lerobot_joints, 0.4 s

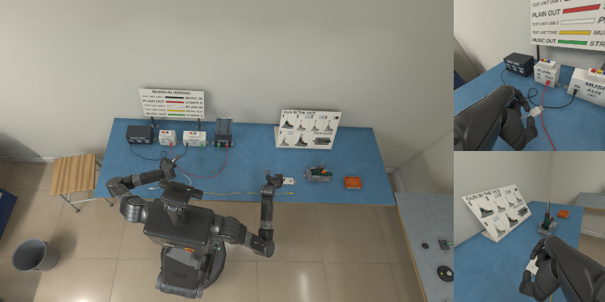R joints -3 39 12 117 17 -70 86, 463 -438 171, 58 28 -76, 43 -90 0, 14, tips 18 27 107, 17 67 108, 7 44 74, -10 41 66, -21 39 59. L joints 36 45 -60 124 8 -100 130, 438 215 125, 41 -23 -88, -47 -88 1, 4, tips 18 -33 107, 18 -58 108, 7 -45 63, -11 -43 56, -22 -41 51. Torso joints 368. Base. Camera -285 -205 1710, 49 5 -87, 19 -98 5
{"right_j1.pos": -3.3, "right_j2.pos": 39.0, "right_j3.pos": 12.4, "right_j4.pos": 117.3, "right_j5.pos": 16.7, "right_j6.pos": -69.8, "right_j7.pos": 86.2, "right_grip.pos": 14, "right_thumb_x.pos": 17.7, "right_thumb_y.pos": 26.9, "right_thumb_z.pos": 106.8, "right_index_x.pos": 17.2, "right_index_y.pos": 67.3, "right_index_z.pos": 108.0, "right_middle_x.pos": 6.6, "right_middle_y.pos": 43.8, "right_middle_z.pos": 74.4, "right_ring_x.pos": -9.9, "right_ring_y.pos": 40.5, "right_ring_z.pos": 65.9, "right_little_x.pos": -21.1, "right_little_y.pos": 39.3, "right_little_z.pos": 59.2, "left_j1.pos": 35.9, "left_j2.pos": 45.1, "left_j3.pos": -60.3, "left_j4.pos": 124.3, "left_j5.pos": 7.9, "left_j6.pos": -100.4, "left_j7.pos": 130.4, "left_grip.pos": 4, "left_thumb_x.pos": 17.8, "left_thumb_y.pos": -33.0, "left_thumb_z.pos": 106.6, "left_index_x.pos": 18.2, "left_index_y.pos": -58.4, "left_index_z.pos": 108.3, "left_middle_x.pos": 6.7, "left_middle_y.pos": -44.9, "left_middle_z.pos": 62.9, "left_ring_x.pos": -10.6, "left_ring_y.pos": -43.4, "left_ring_z.pos": 55.7, "left_little_x.pos": -22.2, "left_little_y.pos": -41.5, "left_little_z.pos": 50.9, "t1.pos": 368.3, "forward.pos": 0.0, "left.pos": 0.0, "turn_left.pos": 0.0}

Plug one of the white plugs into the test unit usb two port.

{"right_j1.pos": -3.3, "right_j2.pos": 39.0, "right_j3.pos": 12.3, "right_j4.pos": 117.3, "right_j5.pos": 16.6, "right_j6.pos": -69.8, "right_j7.pos": 86.2, "right_grip.pos": 14, "right_thumb_x.pos": 17.7, "right_thumb_y.pos": 26.9, "right_thumb_z.pos": 106.7, "right_index_x.pos": 17.2, "right_index_y.pos": 67.2, "right_index_z.pos": 108.0, "right_middle_x.pos": 6.6, "right_middle_y.pos": 43.9, "right_middle_z.pos": 73.7, "right_ring_x.pos": -9.9, "right_ring_y.pos": 40.5, "right_ring_z.pos": 66.0, "right_little_x.pos": -20.8, "right_little_y.pos": 39.4, "right_little_z.pos": 59.3, "left_j1.pos": 33.1, "left_j2.pos": 54.8, "left_j3.pos": -53.8, "left_j4.pos": 119.0, "left_j5.pos": 13.7, "left_j6.pos": -96.3, "left_j7.pos": 134.4, "left_grip.pos": 0, "left_thumb_x.pos": 17.1, "left_thumb_y.pos": -36.9, "left_thumb_z.pos": 104.7, "left_index_x.pos": 19.2, "left_index_y.pos": -52.7, "left_index_z.pos": 105.4, "left_middle_x.pos": 6.7, "left_middle_y.pos": -44.9, "left_middle_z.pos": 63.1, "left_ring_x.pos": -10.4, "left_ring_y.pos": -43.3, "left_ring_z.pos": 55.7, "left_little_x.pos": -21.5, "left_little_y.pos": -41.5, "left_little_z.pos": 51.6, "t1.pos": 368.4, "forward.pos": 0.0, "left.pos": 0.0, "turn_left.pos": 0.0}
